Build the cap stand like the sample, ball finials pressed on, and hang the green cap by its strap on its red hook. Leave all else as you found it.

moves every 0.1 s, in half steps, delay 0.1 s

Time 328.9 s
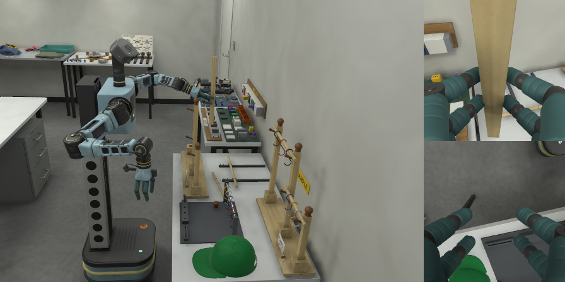C524 R441714585501600499513501599046t519469631i519531631m481531631r481469631e365669601 L506669782593535489488500401017t519516629i519483630m481483630r481516630e410659843

B477532566
B480528557
B485523545
B490516531
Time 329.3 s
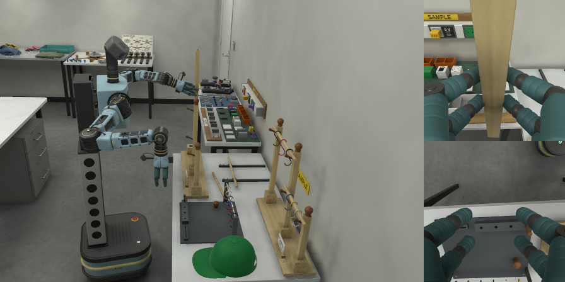C524 R454714613501600499495501600046t519469631i519531631m481531631r481469631e377669614 L481669818594534506507499400017t519516629i519483630m481483630r481516630e374659860

B495508515
hold
hold
Lt500474485i500543467m500544467r500458471
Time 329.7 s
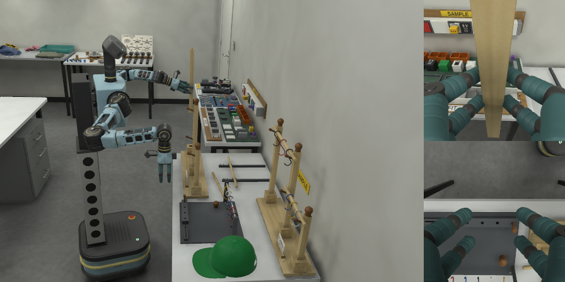C524 R456714619501600499491501600046t519469631i519531631m481531631r481469631e380669618 L475669825593535510511499401017t519516629i519483630m481483630r481516630e363659864

hold
hold
R510510511t500508500i500492500m500492500r500505500 L502500480499504496500
R528526520t500510500i500490500m500490500 L511502452498506494500
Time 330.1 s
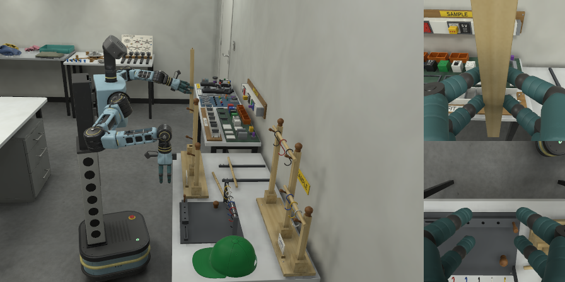C524 R456714619501600499491501600046t519469631i519531631m481531631r481469631e380669618 L476669825593535510511500401017t519516629i519483630m481483630r481516630e363659864

R552548533t500505500i500495500m500495500r500505500 L523504414497512492500
R568562544t500504500i500495500m500495500r500505500 L531506388496514489500
R579572551t500502500m500497500r500505500e587488493 L532512371496516489500e595550467
R583576556502500499500t500501500i500499500m500499500r500501500 L528520366494516489500e596576452
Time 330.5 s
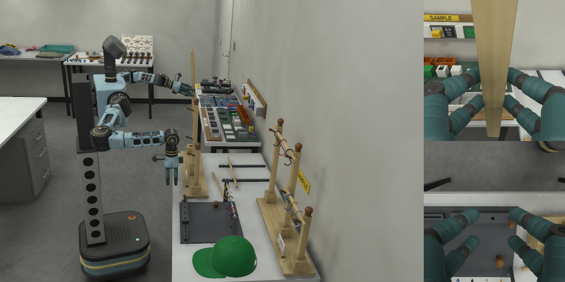C524 R465723624500600499491501600030t519477631i519523631m481523631r481475631e387668617 L480670810595530503504498400017t519516629i519483630m481483630r481516631e371662862

R585576555t500504499i500493498m500494498r500506498 L518534367495512491500e589600438
R580576553t500499500i500499500m500500501r500501500e611460510 L508552375e573620424
R560578541t500503500i500495499m500495499r500506499e599456512 L494578392500498500500e553632410
R537578527t500505499i500491498m500492498r500509498e579462515 L486600412504490505500e529638401
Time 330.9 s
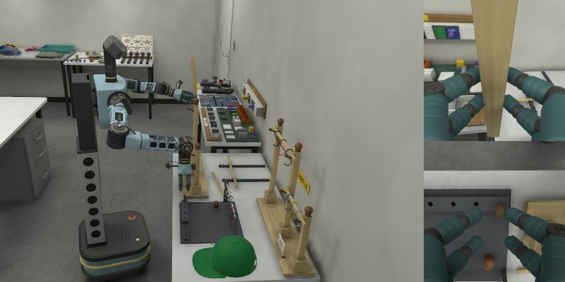C524 R479736632500600500491500600024t519479630i519519630m481520631r481478631e404664617 L483677788596527497498496400017t519516629i519483630m481483630r481516631e386676853

R516570516t500500501i500502500m500501500r500500501 L478614429506484511500e508634394
R504556507i500504501m500503501r500498501 L475618441506482513500e492618397
R499534503t500497501 L479604457504484511500e480590416
L485584474503490508500e479558444
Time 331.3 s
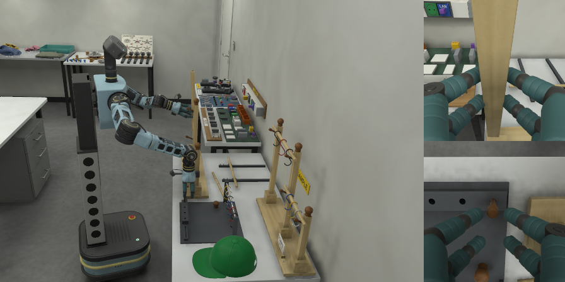C524 R483747635500600500491500600023t519480631i519519630m481519630r481481631e415659619 L481695777595532506507499400017t519516629i519483630m481483630r481516631e389698837

L490552489
R499500503500500500500r500499500
hold
hold
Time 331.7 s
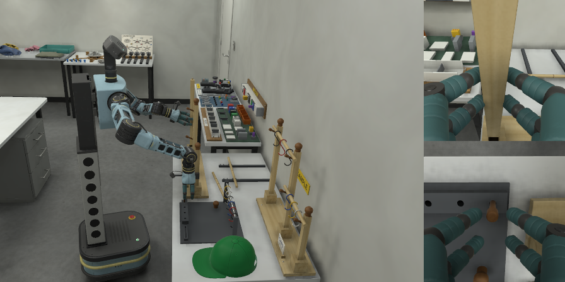C524 R483749635500600500491500600025t519479631i519521631m481521631r481479631e416659619 L479704774594534509510500400017t519516629i519483630m481483630r481516631e386706830

L498498501
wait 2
R496496501
hold
R496496501
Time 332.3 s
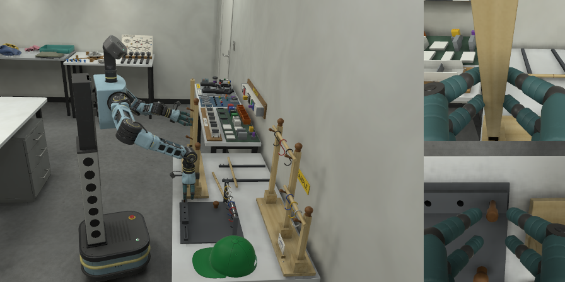C524 R483749635500600500491500600025t519479631i519521631m481521631r481479631e416659619 L479704774593534509510500400017t519516629i519483630m481483630r481516631e386706830

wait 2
L496500501
L496502501500498500500
L496506499
L495508498501500502500
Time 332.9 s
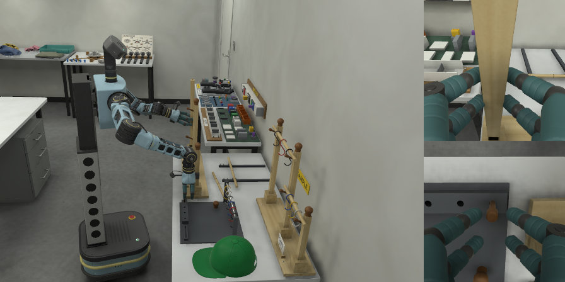C524 R483748635500600500491500600025t519479631i519521631m481521631r481479631e416659619 L479705774593534509510500401017t519516629i519483630m481483630r481516631e386706830

L495510498501500502500
L496510499
L496512501
L496512501
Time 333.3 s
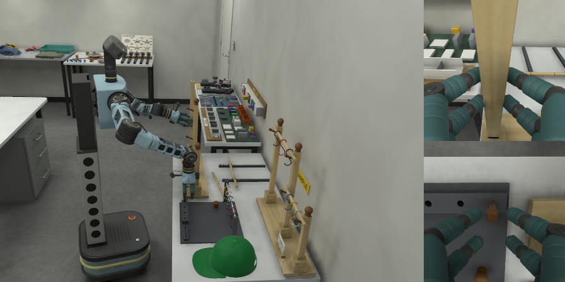C524 R483748635500600500491500600025t519479631i519521631m481521631r481479631e416659619 L479706774593535510511500401017t519516629i519483630m481483630r481516631e385707829

L496514501
L496514501
L498514501e489512491
L498512501e485516486
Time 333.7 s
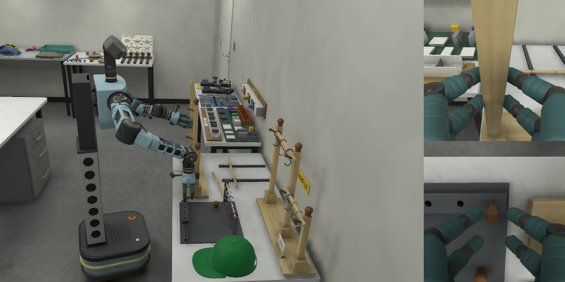C524 R483748635500600500491500600025t519479631i519521631m481521631r481479631e416659619 L479709774593535510511500401017t519516629i519483630m481483630r481516631e384707829

L498512501e485516486
L496512501
L496514501
L496514501
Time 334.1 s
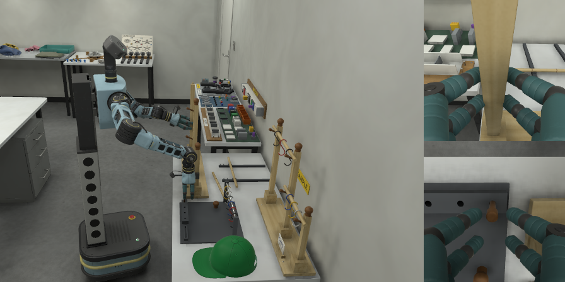C524 R483748635500600500491500600025t519479631i519521631m481521631r481479631e416659619 L479711774593535510511500401017t519516629i519483630m481483630r481516631e382709827

L498514501
L498514501
L498514501
L496514501
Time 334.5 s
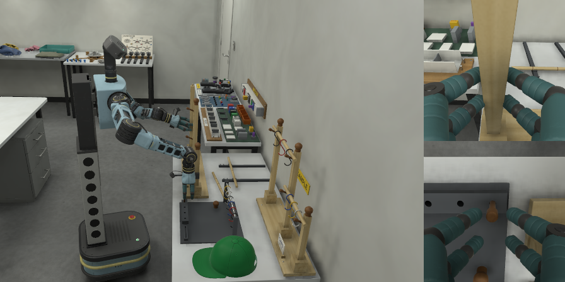C524 R483748635500600500491500600025t519479631i519521631m481521631r481479631e416659619 L479714774593535510511500401017t519516629i519483630m481483630r481516631e381710827

L496512501
L496512501t500474487i500543467r500458472
L498512501e488510489
L498514501e485514486
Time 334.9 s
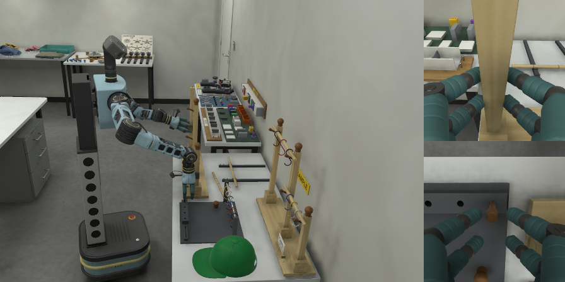C524 R483748635500600500491500600025t519479631i519521631m481521631r481479631e416659619 L479716774593535510511500401017t519516629i519483630m481483630r481516631e380711827

L498514501e485514486
L496514501
L496514501
L498514501
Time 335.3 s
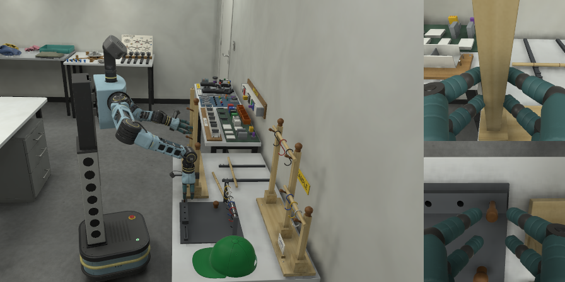C524 R483748635500600500491500600025t519479631i519521631m481521631r481479631e416659619 L479718774593535510511500401017t519516629i519483630m481483630r481516631e378713825

L498514501
L498514501
L498518501
L498522501e490508491
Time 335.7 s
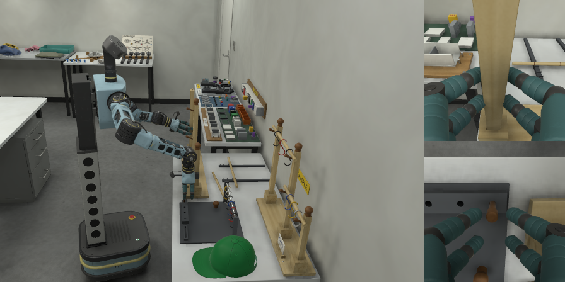C524 R482748635500600500491500600025t519479631i519521631m481521631r481479631e416659619 L479720774593534510511500401017t519516629i519483630m481483630r481516631e377713825

L498528501t500472484i500542470m500543469r500456467e485512486
L498532501e481516483
L499534503e482514485
L501500502501500502500e503498503
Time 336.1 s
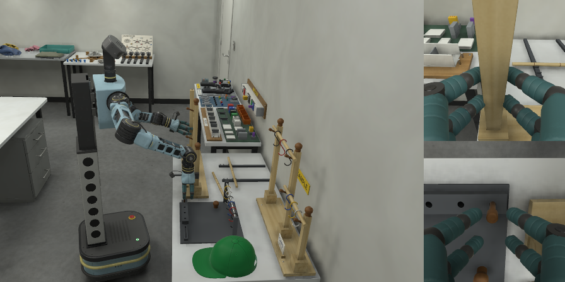C524 R482748635501600500491500600025t519479631i519521631m481521631r481479631e416659619 L479720774594533510510500401017t519516629i519483630m481483630r481516631e375714823

hold
hold
L499502503498500501500
L498502501
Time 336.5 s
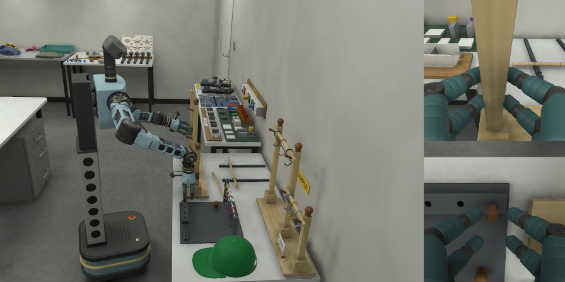C524 R483749635500600500491500600025t519479631i519521631m481521631r481479631e416659619 L479720774593534510510501401017t519516629i519483630m481483630r481516631e376714823

hold
Rt500505500i500495500m500495500r500505500 L498502501501500502500
R501500497
Rt500506500i500495500m500495500r500505500
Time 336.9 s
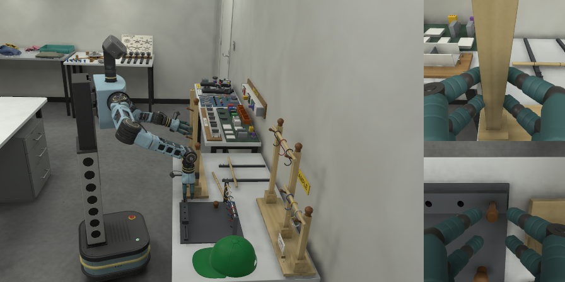C524 R483748635500600500491500600024t519480631i519520631m481520631r481480631e416659619 L479720774593535510511500401017t519516629i519483630m481483630r481516631e376714823

R501500497t500506500i500495500m500495500r500505500
Rt500506500i500495500m500495500r500505500
Rt500506500i500495500m500495500r500505500
Rt500501500i500499500m500495500r500505500
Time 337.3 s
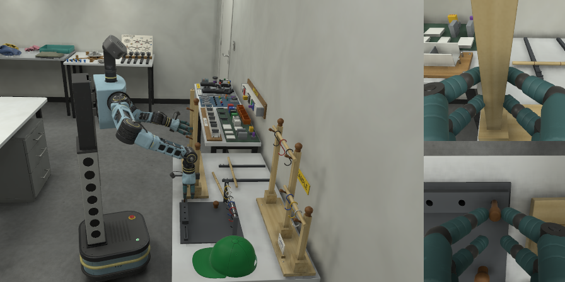C524 R483749634500600500491500600011t519487631i519514631m481514631r481486631e416659619 L479720774593535510510501401017t519516629i519483630m481483630r481516631e376714823

R498500501m500495500r500505500
Ri500500499m500495500r500505500
Rm500495500r500505500
Rt500503499i500497499m500499499r500501499
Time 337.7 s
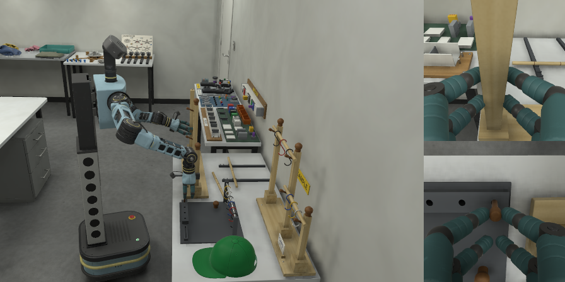C524 R483749634500600500491500600011t519488632i519515632m481508631r481491631e416658619 L479720774593535510510501401017t519516629i519483630m481483630r481516631e376714823

Rt500506498i500492497m500495497r500505497
Rt500509497i500487496m500491495r500510495
Rt500509496i500485494m500488494r500512494
Rm500489495r500511495
hold
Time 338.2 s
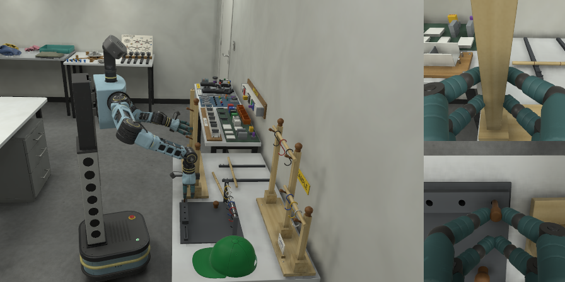C524 R483749634500600500491500600007t519490631i519514631m481506630r481494630e416658619 L479720774593535510510501401017t519516629i519483630m481483630r481516631e376714823

hold
R498488501 L496502501t500481491i500530483m500531483r500468482
R498476501 L492502501t500495498i500508497m500508497r500492497
R498458501 L474498498t500502500i500498500m500498500r500502500
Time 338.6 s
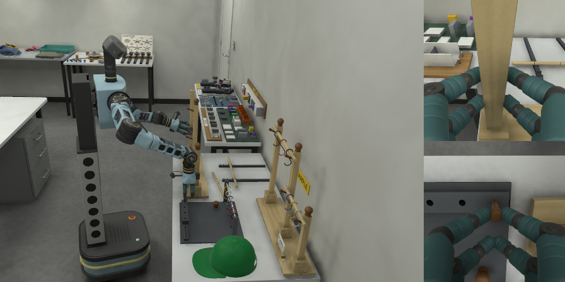C524 R483748634500600500491500600007t519490631i519514631m481506630r481494630e416658619 L479720774593535510510501401017t519516629i519483630m481483630r481516631e376714823

R500438500499500498500 L453494499500504500500t500504500i500497500m500497500r500504500
R497412499499502492500 L441482501497514497500t500507500i500494500m500493500r500508500
R496386499500504483500 L441468508496526493500t500513501i500488500m500488500r500514500
R493368498501504478500 L454458514493538492500t500510501r500511500e458456586
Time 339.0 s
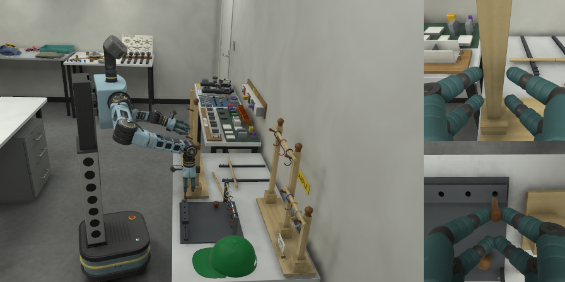C524 R484737634503600500491500600007t519490631i519514631m481506630r481494630e412659618 L472718774594535506506500400028t519522629i519478630m481478631r481522631e372714826

R492360503500504475500e433516489 L467456516492544490500i500493500m500493500e465440595
R492356507500502475500e443520494 L479454518492548490500i500497501
R489354512500502475500 L485454518490548491500
R488356519500502475500 L489450523492548490500
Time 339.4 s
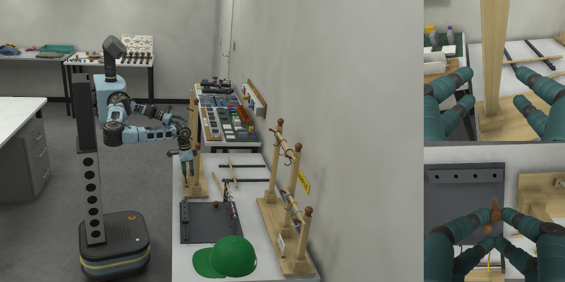C524 R483714635517599500493501600007t519490631i519514631m481506630r481494630e400661616 L467711775594529481482496402045t519530630i519469631m481469631r481531631e365706840

R486356526502502474500 L492448526493548492500
R485358535502502474500e492506501 L498446530493550492500t499501501
R482362540502500474500e498508501 L503446533493548492500
R482376546500500477500e513506502 L507448533493544492500
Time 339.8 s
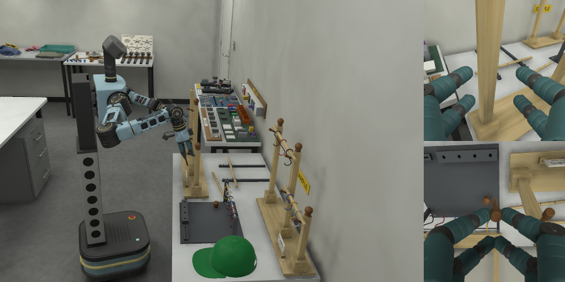C524 R481691639532595500495502600007t519490631i519514631m481506630r481494630e395662616 L466703778586524455455494411046t519531631i519469631m481469631r481531631e362691854

R483388548501500478500 L509450533493540492500
R482400551502500480500 L513454531495538491500
R483408555502498480500 L517454537495534491500
R482412559502498480500 L520456540497532492500
